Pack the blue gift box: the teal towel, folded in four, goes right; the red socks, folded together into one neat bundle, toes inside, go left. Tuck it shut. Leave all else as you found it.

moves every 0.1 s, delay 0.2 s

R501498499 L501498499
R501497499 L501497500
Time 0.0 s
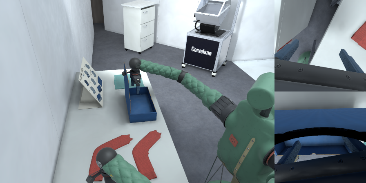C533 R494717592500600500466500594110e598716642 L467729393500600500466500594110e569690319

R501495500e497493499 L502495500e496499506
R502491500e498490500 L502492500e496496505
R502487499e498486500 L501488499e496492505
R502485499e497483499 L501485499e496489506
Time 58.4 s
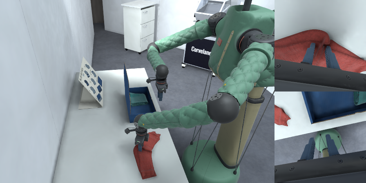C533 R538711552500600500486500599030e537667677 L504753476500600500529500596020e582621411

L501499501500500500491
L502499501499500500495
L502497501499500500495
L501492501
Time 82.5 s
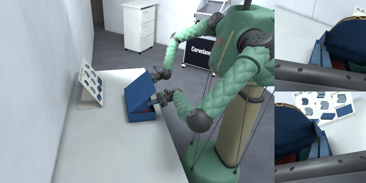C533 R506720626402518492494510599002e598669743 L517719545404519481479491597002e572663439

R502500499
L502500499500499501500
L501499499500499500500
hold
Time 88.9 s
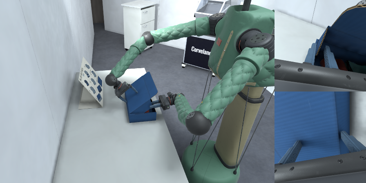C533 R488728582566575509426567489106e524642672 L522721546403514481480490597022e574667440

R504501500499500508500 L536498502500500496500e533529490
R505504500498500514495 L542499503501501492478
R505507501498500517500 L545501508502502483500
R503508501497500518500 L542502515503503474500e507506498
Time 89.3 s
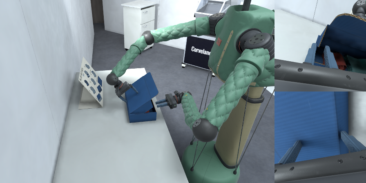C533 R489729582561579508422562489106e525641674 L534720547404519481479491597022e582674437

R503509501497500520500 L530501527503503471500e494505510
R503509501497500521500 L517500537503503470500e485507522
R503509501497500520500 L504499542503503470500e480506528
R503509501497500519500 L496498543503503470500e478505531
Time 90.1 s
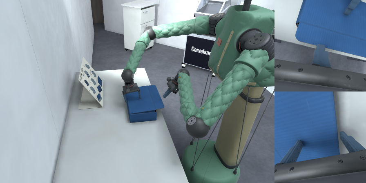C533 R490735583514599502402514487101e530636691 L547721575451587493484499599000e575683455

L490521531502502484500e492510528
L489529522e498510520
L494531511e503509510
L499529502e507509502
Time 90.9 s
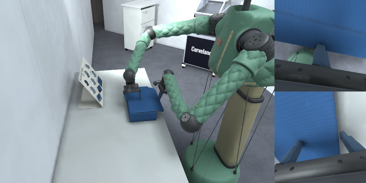C533 R491735583513599501402513486101e530636691 L541741590473596496486500599000e575691468

L498518497
hold
hold
L501498499
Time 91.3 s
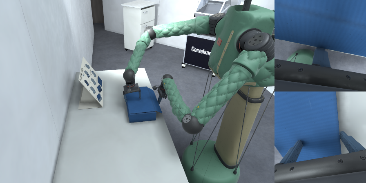C533 R490736583512599501402512486101e530636691 L541749590474597496486500599000e576693468

R503498499500500499500 L500497499
R502495499501500492500 L497493498
R501492499503500485500 L493487498
R501491499503499483500e491503477 L489483497
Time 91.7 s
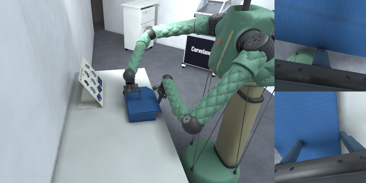C533 R490735583516599502402516487102e530637690 L540748590475597496486500599000e576693468

R502492498502499483500e492504477 L488480497
R502493499502500485500 L488479497
R502493499502500485500 L488477497
R502493499502500484500 L487477497
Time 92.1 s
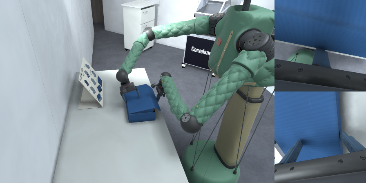C533 R489732583537593505408538487103e527637684 L537742589475597496486500599000e574690468

R501492499502500484500 L486476497e488487500
R501494498502500487500 L485481497e489487500
R501495499502500490500 L483486496
L485493496
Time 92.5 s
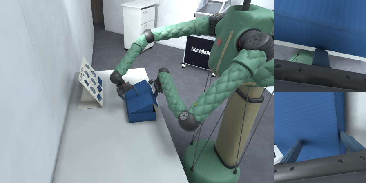C533 R488730583555583507418556488102e525640677 L531733588475597496486500599000e570685468

L487497497
L490499497
L493500498
R504500499500500504500 L497503498
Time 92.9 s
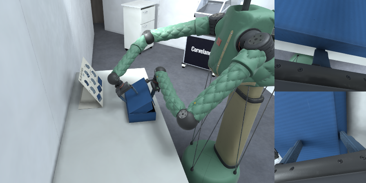C533 R488730583558581508420559489102e525640675 L526732588475597496486500599000e569684468

R505502499499500509500 L500505499
R506504500498500512500 L501503499
R507506500498500513500
R507509500498500514500e502498509 L501497499
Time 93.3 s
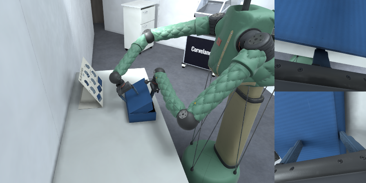C533 R488730583550587506414550488101e526638680 L525735588475597496486500599000e569685468

R507511500498500514500 L502496499
R505509500499500511500 L502495499
hold
hold
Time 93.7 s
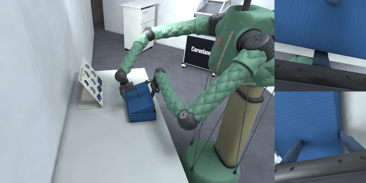C533 R490733583535594504407535487101e527636685 L526734588475597496486500599000e569685468

hold
R503500499500499501500 L506493499
R503501499500499503500 L513486500e498496500
R503502499499500505500 L520480501e497495500
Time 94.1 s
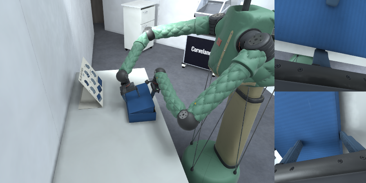C533 R490733583533594504407534487101e527636685 L527734588475597496486500599000e569685468

R503503500499500508500 L525476503
R503504500498500510500 L522480502
R503504500498500512500 L515486501
R502505500498500512500 L508493500
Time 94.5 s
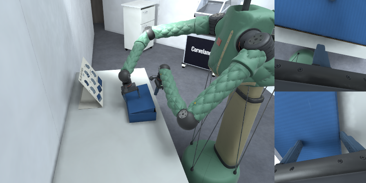C533 R490734583524597503404524487101e528636688 L536725589474597496486500599000e569684468

R502505499499500512500
R501504499499500509500
R501502499499500506500
R501501499500500504500
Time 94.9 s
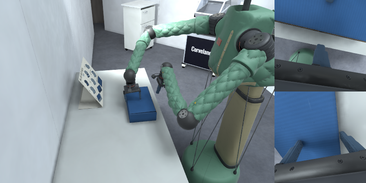C533 R491736583509600501401509486101e530635692 L537724589474597496486500599000e569684468

hold
hold
hold
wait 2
L502498500
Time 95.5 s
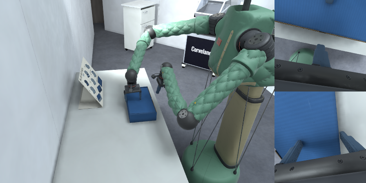C533 R491736583506600501401506486101e530635692 L537724589474597496486500599000e569684468

hold
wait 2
R500499499500500497509 L504496495500500500540
R499495499501500493500 L508492490500500500540
R497485499501500494500e494495490 L512489484500500500540
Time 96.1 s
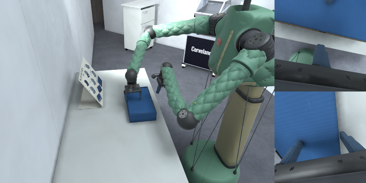C533 R491736583506600501401506486101e530635692 L538724589474597496486500599000e569684468

R495474499501500496500 L515486480500500500540
R498462503500500499500 L516485479500500500520e505493480
R503454510 L516486479e506492480
R507455522 L516486481e507493480
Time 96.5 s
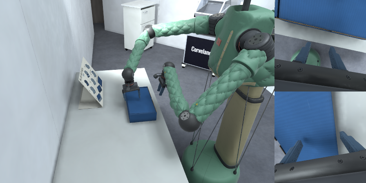C533 R489729583515599502402515486101e529631692 L542719582475597496486500599060e571683460

R511462532 L516486481e507493481
R512469539 L514487481
R512474541 L512488482
R510482532 L510491486
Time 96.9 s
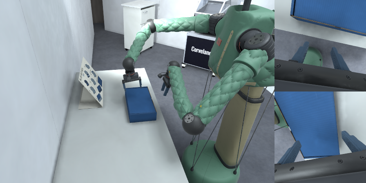C533 R492712594514599501402514486110e535621706 L549713574474597496486500599060e574680452

R507488521 L508493490
R504494509 L504496494
R502498502
hold
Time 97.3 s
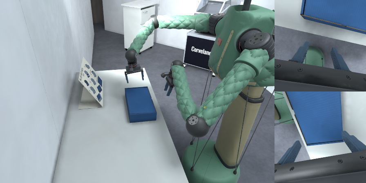C533 R495705606514599501402514486110e540619716 L552710569474597496486500599060e577679448

hold
R502498500 L502499500
hold
R502498500
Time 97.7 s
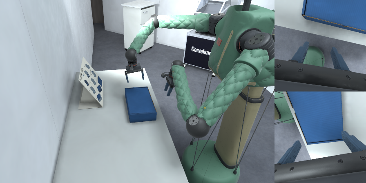C533 R495705606515599502402515486110e541619716 L552710569475597496486500599060e576679448

R502498500 L502499499
hold
hold
hold
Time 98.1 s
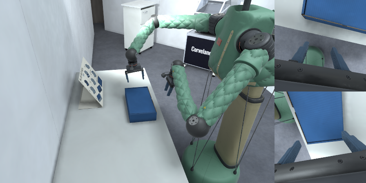C533 R496705607514599502402515486110e541619716 L553710569475597496486500599060e577679448

hold
hold
hold
hold
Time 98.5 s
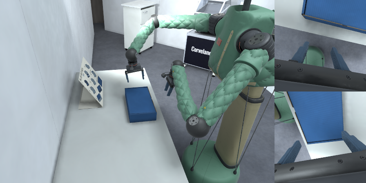C533 R496705607514599502402515486110e541619716 L553710569475597496486500599060e577679448

hold
hold
hold
hold
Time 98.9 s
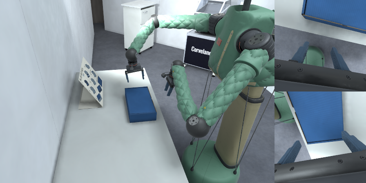C533 R496705607514599502402515486110e541619716 L553710569475597496486500599060e577679448

done
